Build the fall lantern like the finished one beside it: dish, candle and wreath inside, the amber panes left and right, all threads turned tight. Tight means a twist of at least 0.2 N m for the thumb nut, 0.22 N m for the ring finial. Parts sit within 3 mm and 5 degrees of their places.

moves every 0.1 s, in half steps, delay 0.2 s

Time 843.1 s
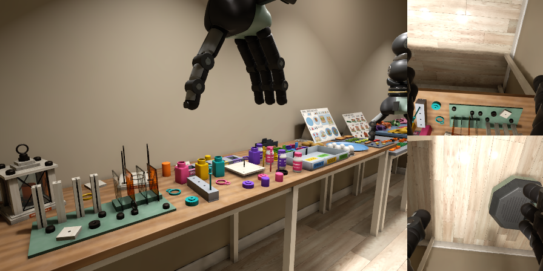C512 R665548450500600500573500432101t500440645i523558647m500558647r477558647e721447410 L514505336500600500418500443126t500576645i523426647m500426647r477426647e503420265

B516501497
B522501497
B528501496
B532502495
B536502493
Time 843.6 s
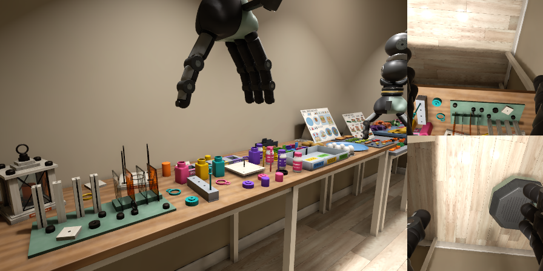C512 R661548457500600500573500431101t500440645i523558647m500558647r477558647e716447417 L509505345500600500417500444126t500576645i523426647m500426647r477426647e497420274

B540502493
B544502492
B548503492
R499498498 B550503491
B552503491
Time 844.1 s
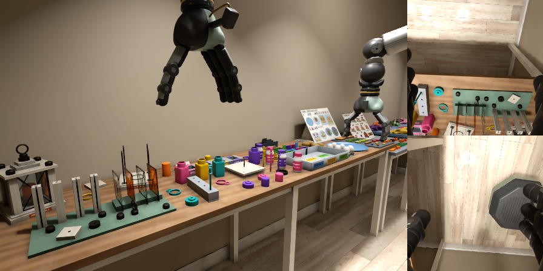C512 R652547474500600500571501429101t500440645i523558647m500558647r477558647e706447432 L497505366500600500416500446126t500576645i523426647m500426647r477426647e483420296

B555503491
B556503491
B557503490
B558503490
B557503490
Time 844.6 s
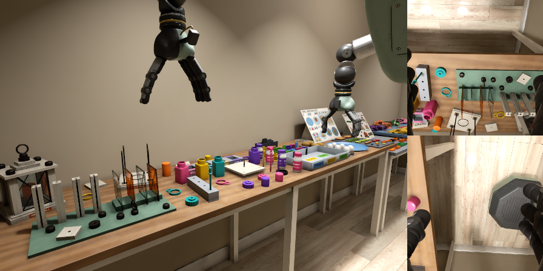C512 R640547497500600500568500427101t500440645i523558647m500558647r477558647e693447454 L482505395500600500414500449126t500576645i523426647m500426647r477426647e466420325

B556502490
B554502490
B553503491
B551503492
B549503492
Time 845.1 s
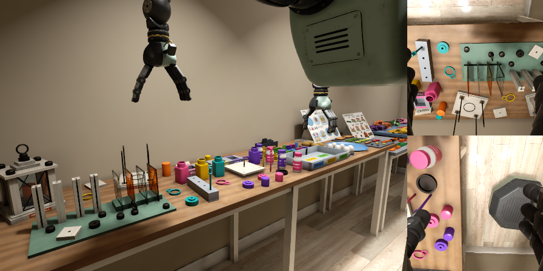C512 R630548521500600500566500424101t500440645i523558647m500558647r477558647e681447475 L468505425500600500412500452126t500576645i523426647m500426647r477426647e449420355

B544502492
B541502493
B537502494
B533502494
B528502495
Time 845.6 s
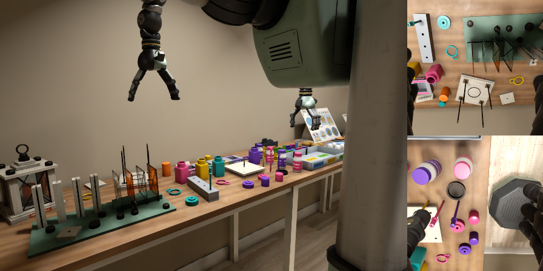C512 R622548540500600500563500423101t500440645i523558647m500558647r477558647e672447493 L457505449500600500411500455126t500576645i523426647m500426647r477426647e437420379

B523501496
B517501497
B512501498
B507501499
hold
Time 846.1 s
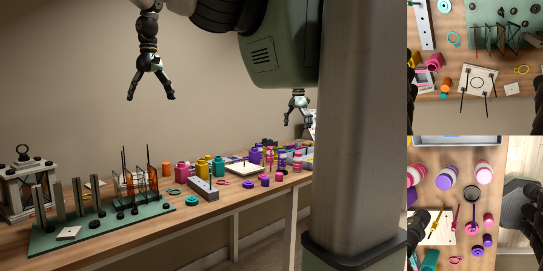C512 R618548549500600500562500422101t500440645i523558647m500558647r477558647e668447501 L453505461500600500410500456126t500576645i523426647m500426647r477426647e431420391

hold
hold
hold
hold
R485516491499498502500t500502500i500499500m500499500r500499500
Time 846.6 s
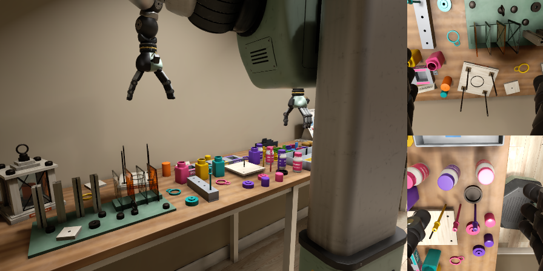C512 R618547549500600500562500422101t500440645i523558647m500558647r477558647e668447502 L453505461500600500410500456126t500576645i523426647m500426647r477426647e430420392

R471532483495494505500t500506500i500496500m500496500r500496500
R460546475492492508500t500509500i500492500m500492500r500492500e480526518
R452552475492492510500t500511500i500490500m500490500r500490500e478530520
R452558473492492510500t500501500i500499500m500499500r500499500
R452560473492490510500t500512500i500495500m500495500r500495500
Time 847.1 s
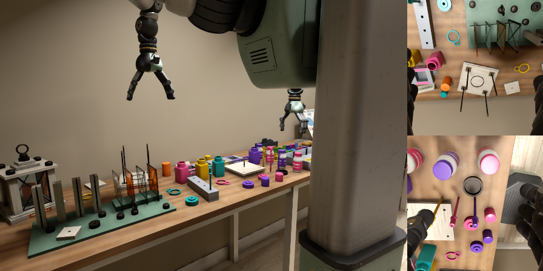C512 R610557546494600495566500425087t500447645i523552647m500552647r477552647e664451505 L452505461500600500410500456126t500576645i523426647m500426647r477426647e430419392

R461562477492492508500t500496500i500498500m500498500r500498500
R471560483494494508500t500499500i500496500m500496500r500496500
R483560490t500500499i500497500m500497500r500497500
R494558493t500504500
R499558496t500518499i500491500m500491500r500491500
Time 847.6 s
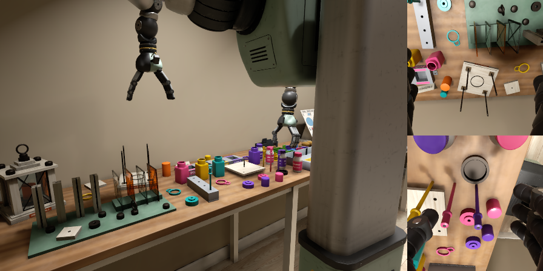C512 R600574541488599488571500429081t500449646i523548647m500548647r477548647e656459510 L452505461500600500410500456126t500576645i523426647m500426647r477426647e430419392

R501558498t500501500i500499500m500499500r500499500
R500548500t500504500i500497500m500497500r500497500
R500536500t500494500i500503500m500503500r500503500
R499522498
R501510498
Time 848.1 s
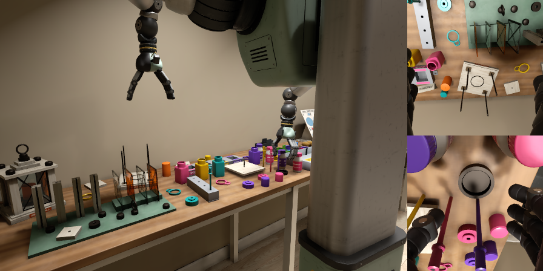C512 R600588541488599488571500429070t500456645i523544647m500544647r477544647e651467512 L452505461500600500410500456126t500576645i523426647m500426647r477426647e430419392

hold
hold
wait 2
R501518496
R500536494
R500546494
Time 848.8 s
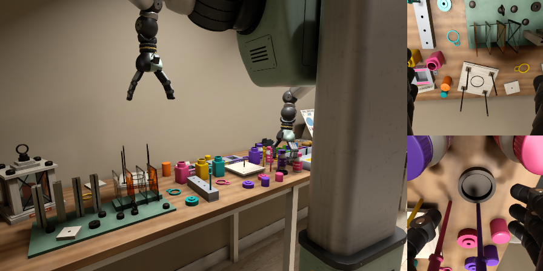C512 R600590541488599488571500429075t500453645i523545647m500545647r477545647e650468512 L452505461500600500410500456126t500576645i523426647m500426647r477426647e430419392

R499546496
R498542494
R499536496
R499530498502500499500
R501526498
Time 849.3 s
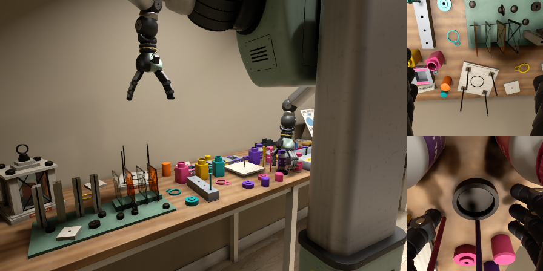C512 R600602539488599488570500429075t500453645i523545647m500545647r477545647e645476512 L452505461500600500410500456126t500576645i523426647m500426647r477426647e430419392

R501514498
hold
R501506498
hold
hold
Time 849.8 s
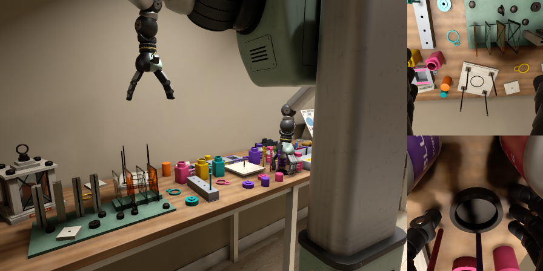C512 R600606539489599489570500429075t500453645i523546646m500545647r477545647e643478513 L452505461500600500410500456126t500576645i523426647m500426647r477426647e430419392

R503502495500500500500i500500501
R503500495499500498500
R501498496499500498500
R501498498
hold
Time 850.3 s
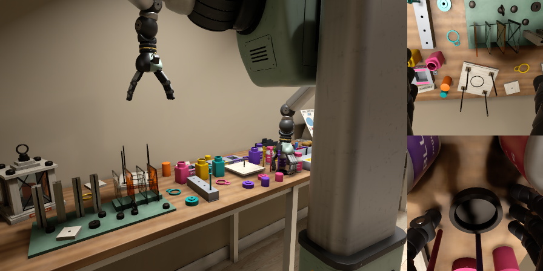C512 R600606539491599488571498429075t500453645i523545647m500545647r477545647e642478513 L452505461500600500410500456126t500576645i523426647m500426647r477426647e430419392

hold
Rt500503500i500497500m500497500r500497500
Rt500506500i500493500m500493500r500493500
Rt500510500i500490500m500490500r500490500
Rt500511500i500488500m500488500r500488500
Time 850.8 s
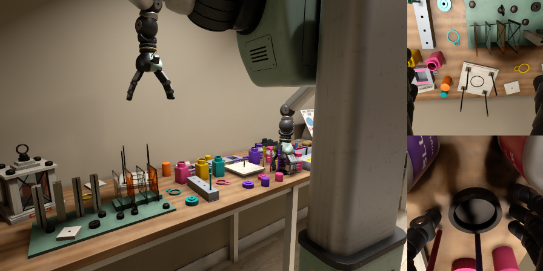C512 R600606539491599488571498429074t500453645i523545647m500544647r477544647e642478513 L452505461500600500410500456126t500576645i523426647m500426647r477426647e430419392

Rt500511500i500489500m500495500r500495500
Rt500504500i500495500m500495500r500495500
Rt500499500i500495500m500500499r500496500
Rt500504498i500499499m500495499r500497499
Rt500510498i500497499m500492499r500495499
